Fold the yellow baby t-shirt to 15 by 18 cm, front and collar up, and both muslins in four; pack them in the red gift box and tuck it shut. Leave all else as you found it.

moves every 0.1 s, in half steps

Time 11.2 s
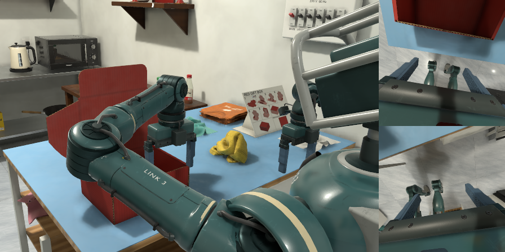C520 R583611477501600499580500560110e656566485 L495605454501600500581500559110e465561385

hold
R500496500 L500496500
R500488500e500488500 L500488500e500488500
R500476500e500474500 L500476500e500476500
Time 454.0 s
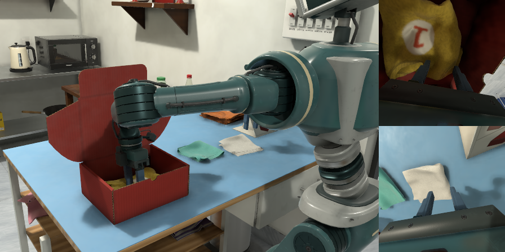C520 R570624595497600498586503551040e646559594 L468634478510598486562482423056e479550418

L500510500
L500510500
L500512500
L500510500
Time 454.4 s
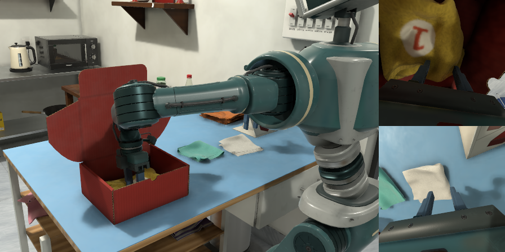C520 R570624595497600498586503551040e646559594 L468637478510598486562482423056e478551419

L500506500
hold
hold
hold
L500502500502500501490
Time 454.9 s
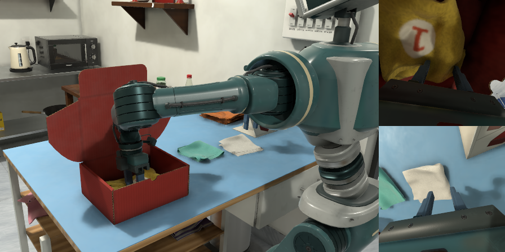C520 R570624595497600498586503551040e646559594 L468637478510598486562482423056e478551419

L499502502502500501490e499494502
L499502502500500500490
hold
hold
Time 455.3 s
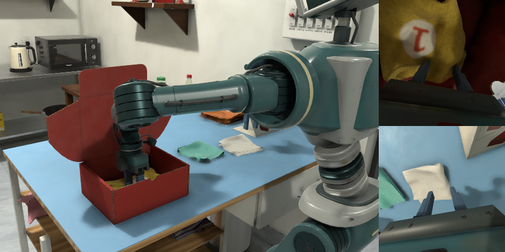C520 R570624595497600498586503551040e646559594 L468638478510599486562483423056e478550420

hold
L500500500500500500490
L500500500500500500490
L500500500500500500490
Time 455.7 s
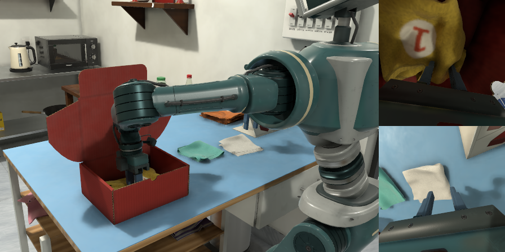C520 R570624595497600498586503551040e646559594 L468638478510599486562483423036e478550420

L500500500500500500490
L500500500500500500490
L500500500500500500490
L500500500500500500490
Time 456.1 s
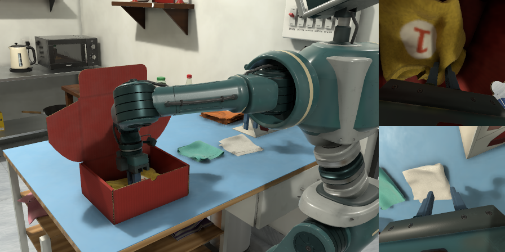C520 R570624595497600498586503551040e646559594 L468638478510599486562483423017e478550420

L500500500500500500492
L500500500500500500494
hold
hold
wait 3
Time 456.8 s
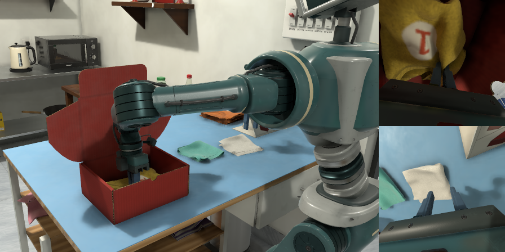C520 R570624595497600498586503551040e646559594 L468638478510599486562483423007e478550420

L499494502502500501500
L497486501505500503500
L496480502507500504500
L495474504508500506500
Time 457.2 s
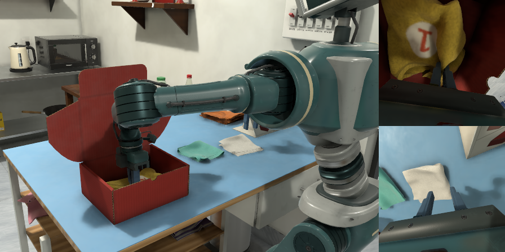C520 R570624595497600498586503551040e646559594 L467634479507599490562488423007e479550417

L494472506508500506500
L494472506510500507500
L493474507510500507500
L492474509512500508500
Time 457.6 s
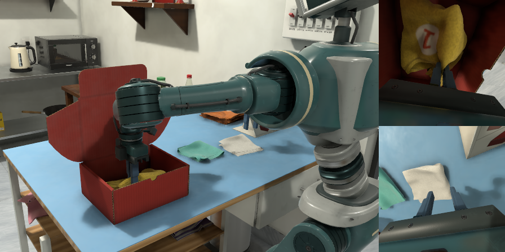C520 R570624595497600498586503551040e646559594 L465628480502600498562497422007e481548413

L492474512513500509500
L489474512512500511500
L488474514512500511500
L488476514512500508500
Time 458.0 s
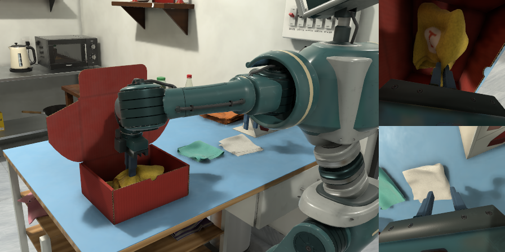C520 R570624595497600498586503551040e646559594 L463623483496600506562508422007e483548408

L489480512510500507500
L492486509507500504500
L497492505503500502500
hold
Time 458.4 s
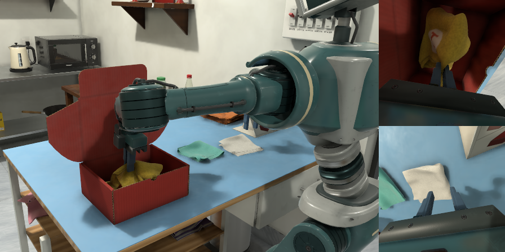C520 R570624595497600498586503551040e646559594 L462620485492599511562514423007e484548407

hold
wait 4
L499500502502500501500
L498502503505500503500
L498502503508500506500
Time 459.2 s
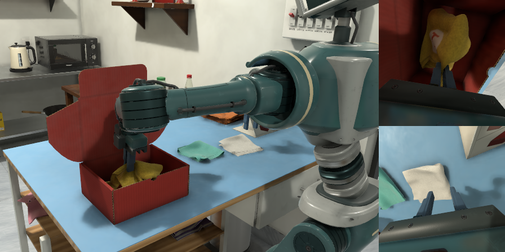C520 R570624595497600498586503551040e646559594 L461620485491599513562516423007e484548407

L496502507512500511500
L494502508517500514500
L493502510517500514500
L492502509517500514500
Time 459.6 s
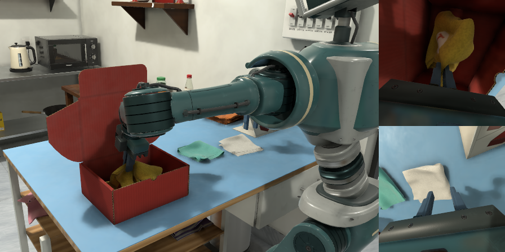C520 R570624595497600498586503551040e646559594 L460621487481595525559532426007e486548403

L493502510520500513500
L494502508520500513500
L494502508517500514500
L492502509517500514500
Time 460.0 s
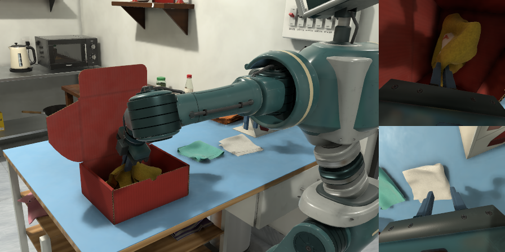C520 R570624595497600498586503551040e646559594 L459621489472588538555548432007e489549398

L494500508514500512500
L497500505512500508500
hold
L500500500502500501500
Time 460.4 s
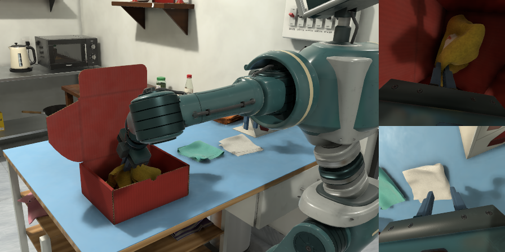C520 R570624595497600498586503551040e646559594 L458621490468584544553555435007e491549397

hold
hold
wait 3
L498494503
L495490504502500501500
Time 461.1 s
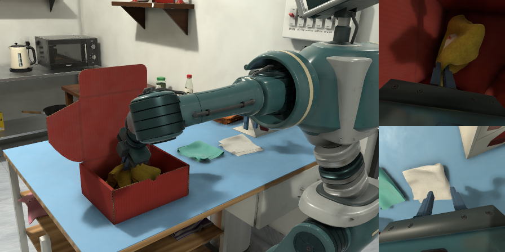C520 R570624595497600498586503551040e646559594 L458620490467584544553555435007e491549397

L493484507502500504500
L492478509502500504500
L492476512503500502500
L492478512503500502500
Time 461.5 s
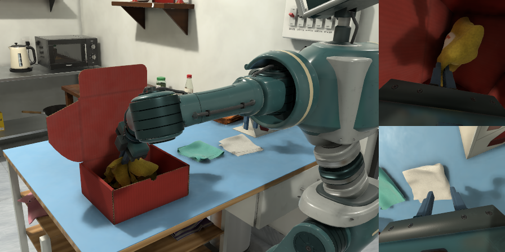C520 R570624595497600498586503551040e646559594 L456616492466582546552557436007e491549397

L494482508503500502500
L494486506
hold
hold
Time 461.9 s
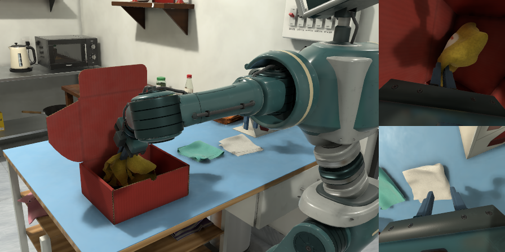C520 R570624595497600498586503551040e646559594 L455613493465581547551558437007e490548397

hold
hold
hold
hold
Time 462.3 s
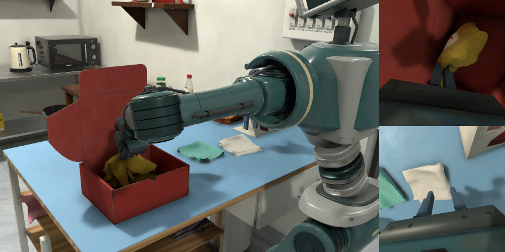C520 R570624595497600498586503551040e646559594 L455614493465581547551558437007e490548397

hold
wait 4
L503504499503500502500
L505510496505500503500
L509514489507500504500
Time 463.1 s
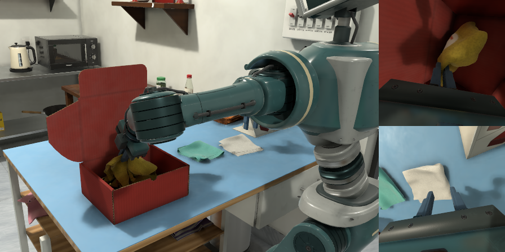C520 R570624595497600498586503551040e646559594 L456615493464579549550561438007e491548396

L511516488507500504500
L513516484
L513514480
L514512478497500498500e517504485
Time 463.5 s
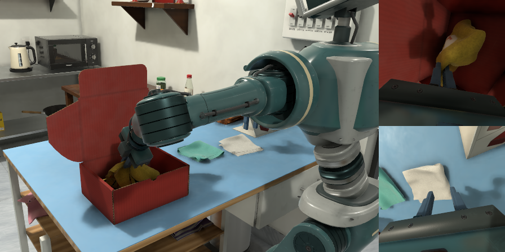C520 R570624595497600498586503551040e646559594 L458618490462578550549563440007e494548393

L517512478493500496500e513506487
L517512478490500493500
L517512478488500489500
L518514476484500487500
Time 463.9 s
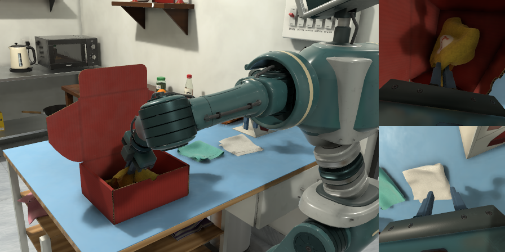C520 R570624595497600498586503551040e646559594 L463621484468584543553554435007e496549391

L518516476483500486500
L515514481483500489500
L509508487488500492500
L504504493493500496500
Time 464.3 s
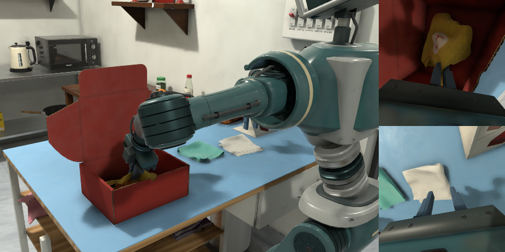C520 R570624595497600498586503551040e646559594 L465624480474590534557543430007e495549392

hold
hold
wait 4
L500504500498500496500
L501508498493500493500
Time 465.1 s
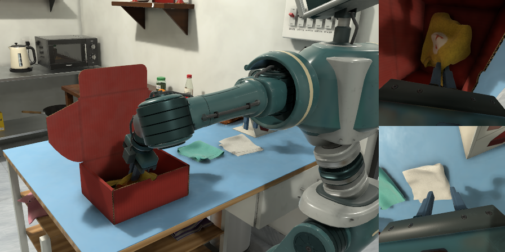C520 R570624595497600498586503551040e646559594 L466624480475591533557541429007e494549392

L502510497488500492500
L503512495487500491500
L502512497486500488500
L502512497486500488500
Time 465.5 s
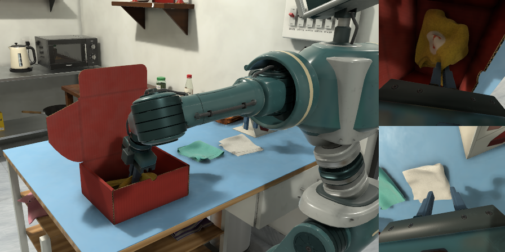C520 R570624595497600498586503551040e646559594 L466627479482595524560530426007e491549396

L502512497487500491500
L502512497487500491500
L502512497486500488500
L502512497486500488500
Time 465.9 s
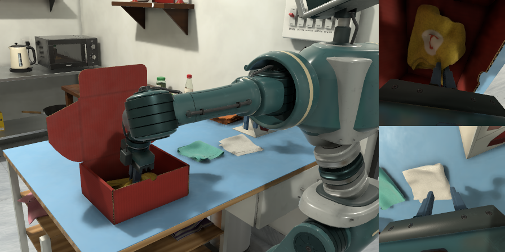C520 R570624595497600498586503551040e646559594 L466629478489598516561519423007e487549401

L504512498485500490500
L501512498487500491500
L500512500488500489500
L501512498488500489500
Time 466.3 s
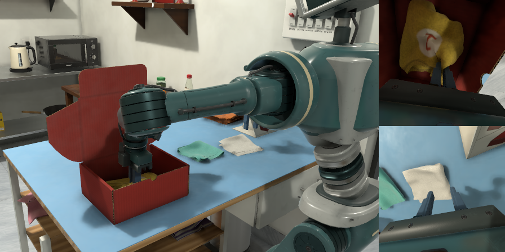C520 R570624595497600498586503551040e646559594 L467632478498600504562505422007e484550407

L501510498487500491500
L501510498488500492500e484494528
L500510500488500492500e488494526
L499510502490500493500
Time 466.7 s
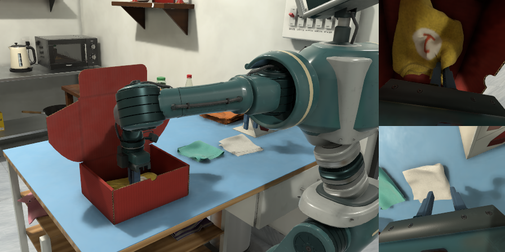C520 R570624595497600498586503551040e646559594 L467634478504600495562494422007e481549413

L500512500491500492500
L501510498491500492500
L500510500490500493500
L500510500490500493500
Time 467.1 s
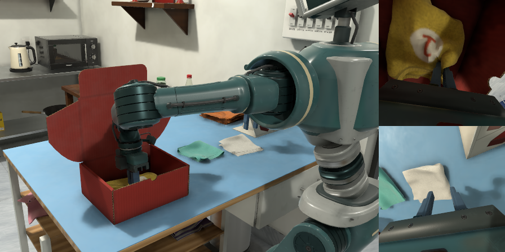C520 R570624595497600498586503551040e646559594 L467636478510599488562484423007e479550418

L500508500
hold
hold
hold
hold
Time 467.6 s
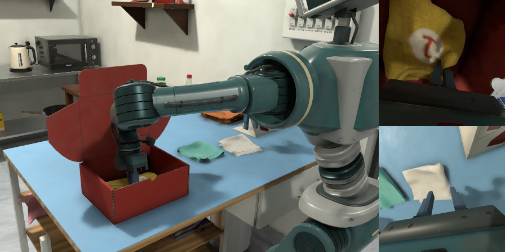C520 R570624595497600498586503551040e646559594 L467637478511598485561482423007e478551420

L500500500500500500515
hold
hold
L500502500
